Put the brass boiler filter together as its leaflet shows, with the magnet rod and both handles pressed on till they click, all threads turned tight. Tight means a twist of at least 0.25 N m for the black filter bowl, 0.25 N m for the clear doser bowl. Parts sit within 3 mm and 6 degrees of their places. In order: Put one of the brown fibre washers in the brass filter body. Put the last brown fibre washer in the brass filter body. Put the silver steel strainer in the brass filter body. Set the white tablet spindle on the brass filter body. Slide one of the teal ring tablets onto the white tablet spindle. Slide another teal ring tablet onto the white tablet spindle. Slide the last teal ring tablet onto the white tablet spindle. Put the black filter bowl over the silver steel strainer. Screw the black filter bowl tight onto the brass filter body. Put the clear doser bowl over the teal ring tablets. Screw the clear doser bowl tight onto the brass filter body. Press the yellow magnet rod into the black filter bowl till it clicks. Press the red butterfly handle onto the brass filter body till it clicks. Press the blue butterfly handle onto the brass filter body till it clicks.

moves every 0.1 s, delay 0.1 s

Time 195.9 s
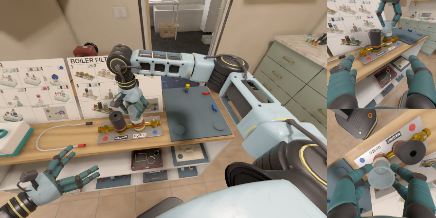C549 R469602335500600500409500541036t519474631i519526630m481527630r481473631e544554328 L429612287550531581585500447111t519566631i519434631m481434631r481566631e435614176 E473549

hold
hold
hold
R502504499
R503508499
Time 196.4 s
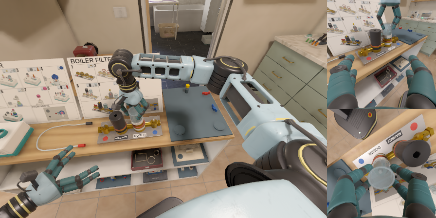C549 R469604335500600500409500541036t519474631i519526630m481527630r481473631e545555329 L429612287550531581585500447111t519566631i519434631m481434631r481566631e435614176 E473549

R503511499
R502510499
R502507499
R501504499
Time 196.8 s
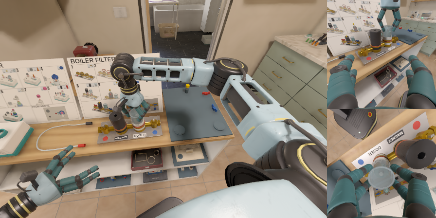C549 R469607335500600500409500541036t519474631i519526630m481527630r481473631e545557329 L429612287550531581585500447111t519566631i519434631m481434631r481566631e435614176 E473549

hold
Ri500484495m500483495
hold
R501503499500504500500
R501503499500522500500t500510498i500483496m500482495r500518495
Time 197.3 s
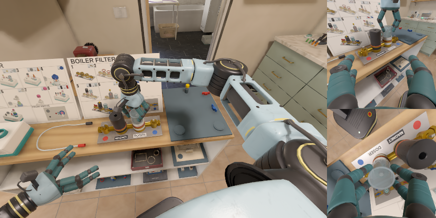C549 R469608335500600500409500541036t519474630i519526630m481527630r481473630e545557329 L429612287550531581585500447111t519566631i519434631m481434631r481566631e435614176 E473549

R501503499500543500500
R501503499500559500500r500519495
R501503499500566500500i500483495r500518495
R501503499500567500500
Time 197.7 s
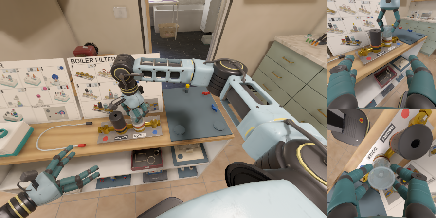C549 R469608335500600500440500580036t519474630i519526630m481527630r481473630e545557329 L429612287550531581585500447111t519566631i519434631m481434631r481566631e435614176 E473549

R501503499500568500500t499509498i500484495m500483495r500517495
R501503499500567501500
R501503499500567501500
R501503499500567500500
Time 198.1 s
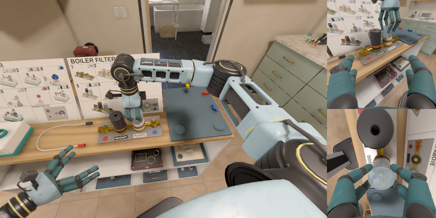C549 R469608335500600500506500600036t519474630i519526630m481527630r481473630e545558329 L429612287550531581585500447111t519566631i519434631m481434631r481566631e435614176 E473549

R501503499500568500500
R501503499500568500500
R501503499500568500500
R501503499500567500500
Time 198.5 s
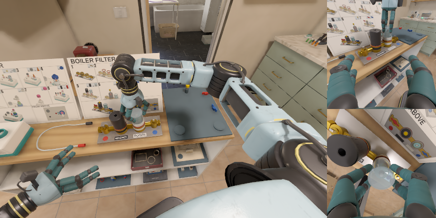C549 R469608335499600500582500557036t519474630i519526630m481527630r481473630e546559329 L429612287550531581585500447111t519566631i519434631m481434631r481566631e435614176 E473549

R501503499500567500500
R501502498500567500500
R501502498499567500500
R501502499499567500500
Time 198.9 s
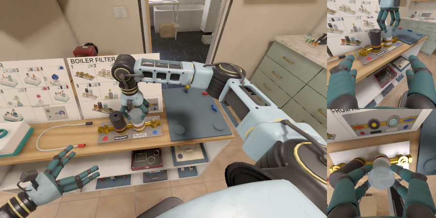C549 R469608335499600500598501480036t519474630i519526630m481527630r481473630e546560328 L429612287550531581585500447111t519566631i519434631m481434631r481566631e435614176 E473549

R500502499499568500500
R500502498500568499500
R500502498500568499500
R500502499500567500500
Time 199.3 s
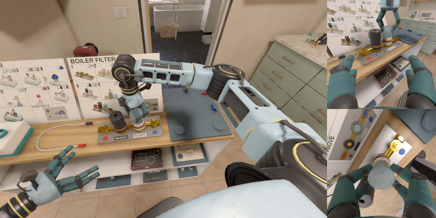C549 R469608335499600500561500421036t519474630i519526630m481527630r481473630e545561328 L429612287550531581585500447111t519566631i519434631m481434631r481566631e435614176 E473549

R500502499500567500500
R500502499500567500500
R500502499499567500500
R500502499499567500500
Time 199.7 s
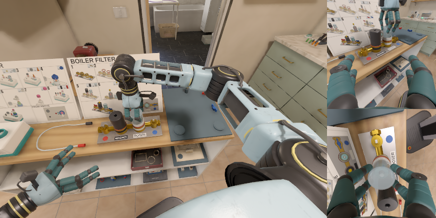C549 R469608335500600501476500403036t519474630i519526630m481527630r481473630e545563328 L429612287550531581585500447111t519566631i519434631m481434631r481566631e435614176 E473549

R500502499500567500500
R500502499500568500500
R500502499500564500500
R500502499500545500500t500510498i500483496m500482495r500518495
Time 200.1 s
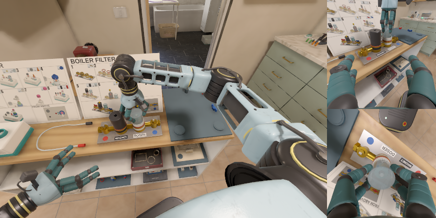C549 R469608335500600500413500450036t519474630i519526630m481527630r481473630e544564328 L429612287550531581585500447111t519566631i519434631m481434631r481566631e435614176 E473549

R501502499500524500500
hold
hold
hold
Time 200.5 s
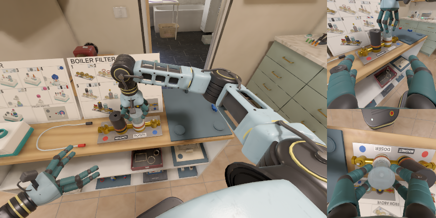C549 R469608335500600500403500478036t519474630i519526630m481527630r481473630e544565328 L429612287550531581585500447111t519566631i519434631m481434631r481566631e435614176 E473549

R501501499t500507499i500488497m500487497r500513497
Rt500502499i500496499m500496499r500505499
Rt500499500i500501500m500501500r500499500
R501502499500496500500t500497500i500503500m500503500r500497500
R501502499500477500500t500495500i500505500m500505500r500495500
R501501499500455500500t500493500i500506500m500506500r500494500e500493501
R500500499500439500500m500506501
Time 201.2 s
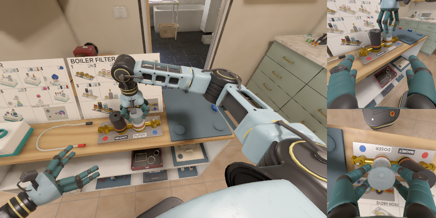C549 R470608335500600500404500471043t519470630i519530630m481530630r481470630e545565328 L429612287550531581585500447111t519566631i519434631m481434631r481566631e435614176 E473549

R500499499500433500500t499498501m500503501
R501499499500432500500i500501501r500499501
R501499499500431500500
R501500499500431500500
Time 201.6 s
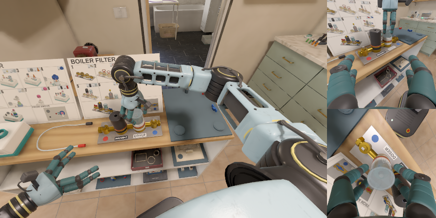C549 R469609335500600500451500413052t518466631i519534631m481535631r481465631e545563328 L429612287550531581585500447111t519566631i519434631m481434631r481566631e435614176 E473549

R501500499500431500500
R501499500500432500500
R501499500500432500500
R501499499500432500500
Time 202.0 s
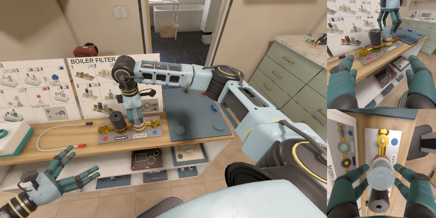C549 R469609335500600500532500405052t518466631i519534631m481535631r481465631e545562328 L429612287550531581585500447111t519566631i519434631m481434631r481566631e435614176 E473549

R501500499500431500500
R500500499500431500500
R500499499500431501500
R500499499500432501500
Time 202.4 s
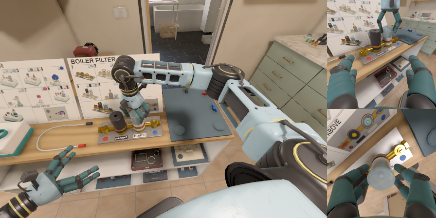C549 R469609335500600500595499469052t518466631i519534631m481535631r481465631e545560328 L429612287550531581585500447111t519566631i519434631m481434631r481566631e435614176 E473549

R501499499500432501500
R501500499500432500500
R501500499500431500500
R501500500500431500500
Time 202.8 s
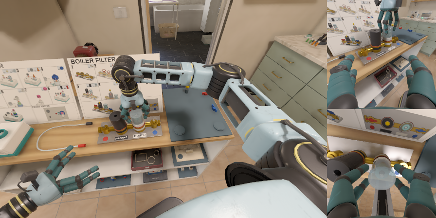C549 R469609335500600500592500539052t518466631i519534631m481535631r481465631e545560328 L429612287550531581585500447111t519566631i519434631m481434631r481566631e435614176 E473549

R501499500500431500500
R501499500500432500500
R501499499500432501500
R501500499500432501500
